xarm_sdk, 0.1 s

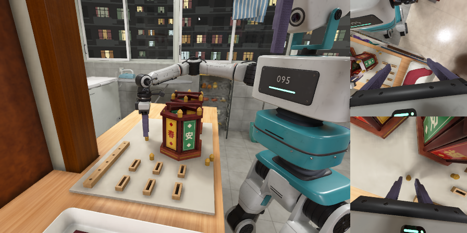R 538 -388 59, 0 0 -100, 22 98 0, 44. L 330 201 455, 0 0 -100, 0 100 0, 128. Base. Camera 645 440 442, -28 -90 -34, -95 30 1
right.set_servo_cartesian([537.7, -388.1, 58.7, 179.9, 0.0, 167.4])
right.set_gripper_position(289)
left.set_servo_cartesian([330.0, 200.6, 454.6, -179.9, 0.0, -179.9])
left.set_gripper_position(850)
base.move(0.0, 0.0, 0.0)

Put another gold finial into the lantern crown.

right.set_servo_cartesian([536.7, -388.3, 37.7, 179.8, 0.1, 167.5])
left.set_servo_cartesian([330.1, 200.5, 454.6, -179.9, 0.0, -179.9])
base.move(0.1, 0.0, 0.0)
